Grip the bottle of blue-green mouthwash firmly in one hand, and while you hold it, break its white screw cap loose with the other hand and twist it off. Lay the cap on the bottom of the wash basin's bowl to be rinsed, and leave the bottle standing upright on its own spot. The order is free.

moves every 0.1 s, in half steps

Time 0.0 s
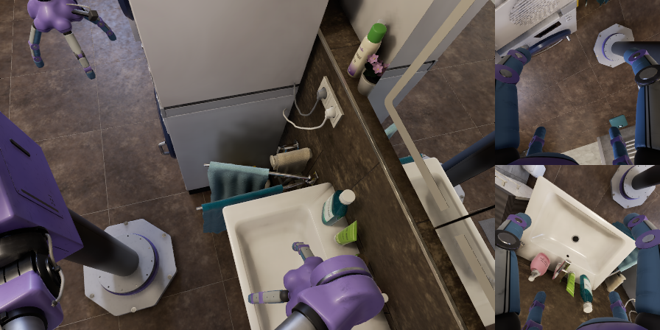C564 R542681258500600500496500600195t500390679i609500679m500609679r391500679 L382681429500600500555500416195t500610679i610500679m500390679r390500679

Rt500501500i499500500m500499500r501500500
R504502505504502501500t500512500i488500500m500488500r512500500
R511504513510504503500
R524508525519506504500t500510499i489500499m500489499r511500499
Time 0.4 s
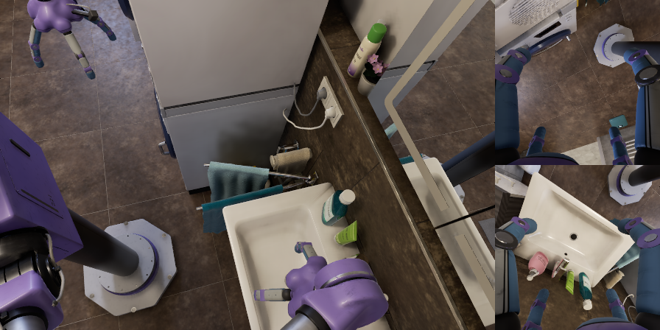C564 R544681260499600505498495600177t500402679i598500679m500598679r402500679 L382681429500600500555500416195t500610679i610500679m500390679r390500679

R535514540531508505500t500506499i490500499m500490499r510500499
R546520556542514503500t500505500i489500500m500489500r511500500
R555524564552518503500t500506500i488500500m500488500r512500500
R561528569558520502500t500507500i487500500m500487500r513500500
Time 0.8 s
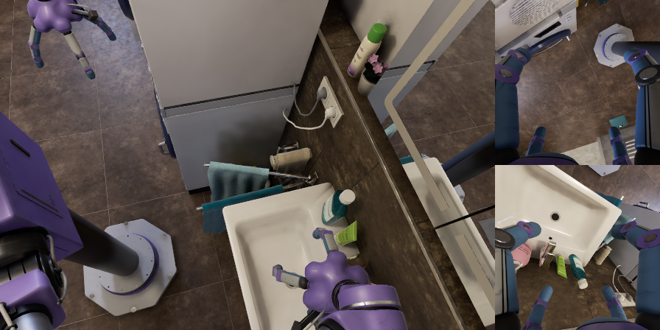C564 R554685273497593536509465593155t500409679i584500679m500584679r416500679 L382681429500600500554500416195t500610679i610500679m500390679r390500679

R563532566563522499500t500508500i488500500m500488500r512500500
R559534558564526497500t500508500i488500500m500488500r512500500
R555538547565530495500t500509500i488500500m500488500r512500500
R552540538564538494500t500509500i488500500m500488500r512500500
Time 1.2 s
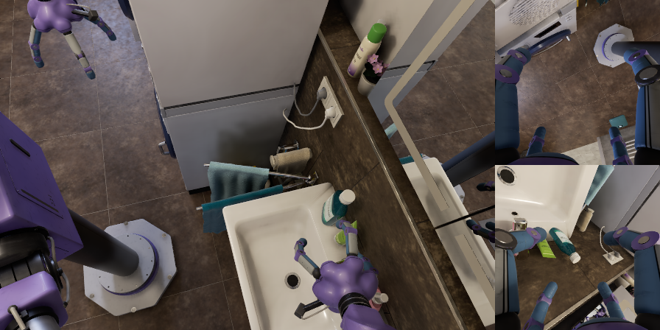C564 R566692286509569572523428566129t500420679i569500679m500569679r431500679 L382681429500600500554500416195t500610679i610500679m500390679r390500679

R546544528565542495500t500510500i488500500m500488500r512500500
R536542521561544497500t500510500i488500500m500488500r512500500
R529540518556546501500t500511500i488500500m500488500r512500500
R520536520552546503500t500512500i488500500m500488500r512500500
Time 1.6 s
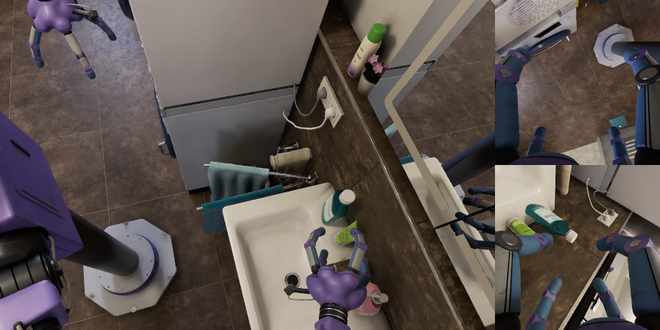C564 R575699291535535587538410521102t500434679i555500679m500555679r445500679 L382681429500600500555500416195t500610679i610500679m500390679r390500679

R515532523548544505500t500512500i488500500m500488500r512500500
R513530527544542507500t500512500i488500500m500488500r512500500
R509526529541542512500t500512500i495500500m500495500r505500500
R508522530538540515500t500512500i495500500m500495500r505500500
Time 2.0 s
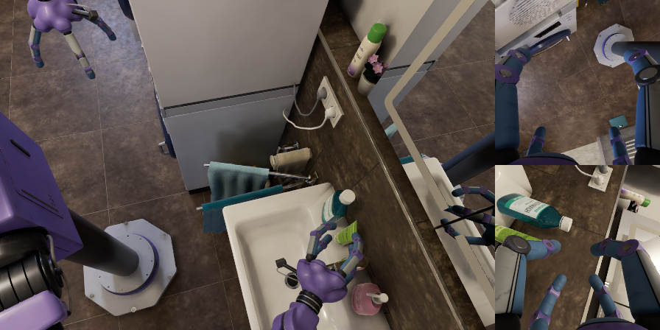C564 R578703295556514581544411486076t500448679i544500679m500544679r456500679 L382681429500600500555500416195t500610679i610500679m500390679r390500679

R506518532534540517500t500512500
R507514535534540517500t500504498i490500497m500490497r510500497
R506512536532538521500t500503500i499500500m500499500r501500500
R507510537531538525500t500507498i491500497m500491497r510500497
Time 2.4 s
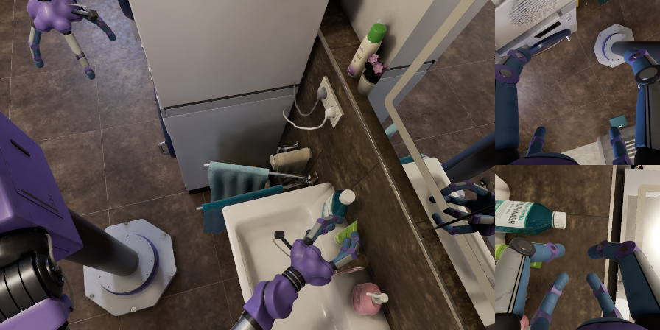C564 R580707301576506565546425453061t500457678i537500677m500538678r462500678 L382681429500600500554500416195t500610679i610500679m500390679r390500679

R509508539529540528500t500515495i482500492m500482492r518500492
R509506539525538530500t500501500i499500500m500499500r501500500
R510504537520536530500t500494503i510500504m500510504r490500504
R510502534514532532500
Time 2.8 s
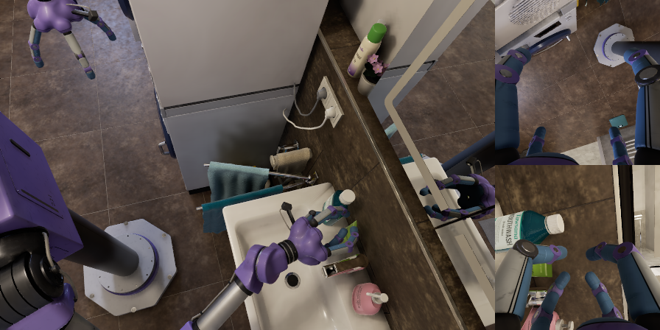C564 R583709308590516542543448426056t500461678i536500678m500536678r464500678 L382681429500600500554500416195t500610679i610500679m500390679r390500679

R510502534508528533500
R510500534503522534500
R509502536496518536500
R509500536487510538500
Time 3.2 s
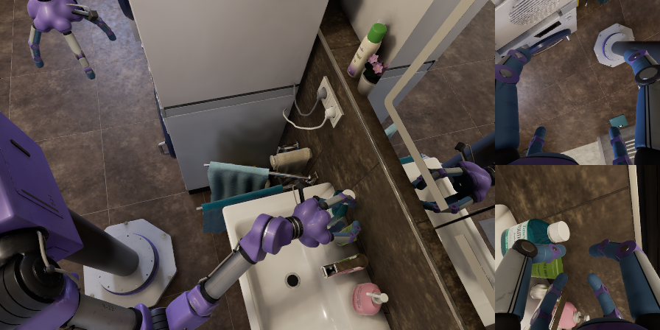C564 R585710315588538528544459420062t500459679i540500679m500541679r460500679 L382681429500600500554500416195t500610679i610500679m500390679r390500679

R509496536482504539500
R510492534477498538500
R510488534473494540500
R511484533469488542500
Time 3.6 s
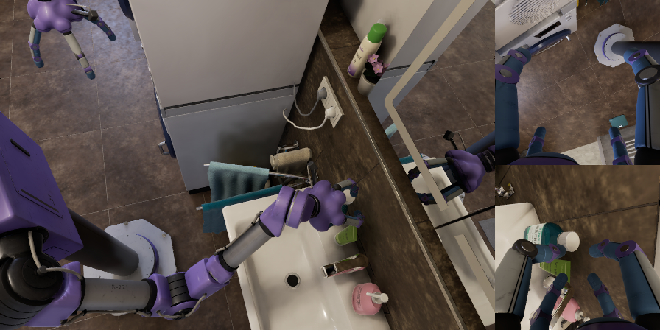C564 R587710321575562523555460426062t500459679i541500679m500541679r460500679 L382681429500600500554500416195t500610679i610500679m500390679r390500679

R510478530471484543500
R510476527473484544500
R510474524474484543500
R504474522479486536500
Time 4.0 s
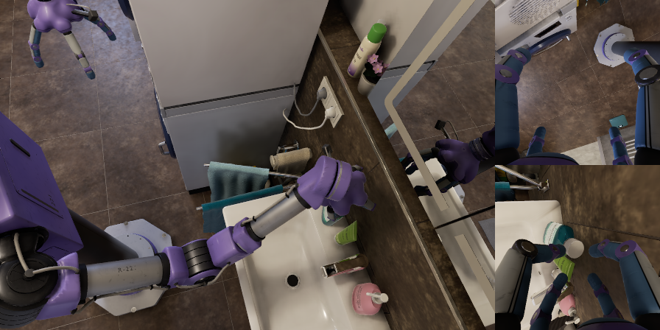C564 R588706327550585516574467442062t500459679i541500679m500541679r460500679 L382681429500600500554500416195t500610679i610500679m500390679r390500679

R500478517483488530500
R497484510486492522500
R497490508492496514500
R498494503
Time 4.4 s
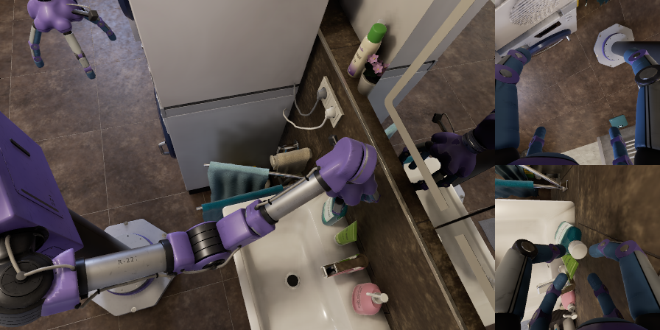C564 R587702330533594510583476450062t500459679i541500679m500541679r460500679 L382681429500600500555500416195t500610679i610500679m500390679r390500679

R500498500499500502500
hold
hold
hold
R503508500
